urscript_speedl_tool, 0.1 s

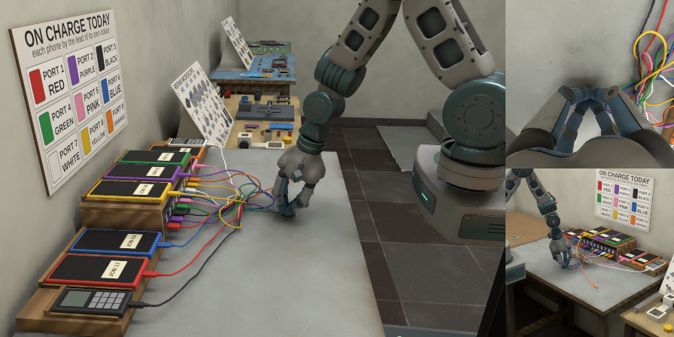R 84 501 860, -25 96 8, -45 -19 87, 0, tips 0 -9 159, 9 0 159, 0 8 158, -11 0 158. Base. Camera 530, 0 42 91, 100 0 0

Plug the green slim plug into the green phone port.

speedl(in_tool([-0.035, -0.076, -0.022, -0.11, -0.11, 0.55]), a=5)
rq_move(255)
set_thumb([0.000, -0.050, 0.040])
set_index([0.065, 0.000, 0.070])
set_middle([0.000, 0.065, 0.070])
set_ring([-0.070, 0.000, 0.065])
set_base([0.000, 0.000, 0.00])
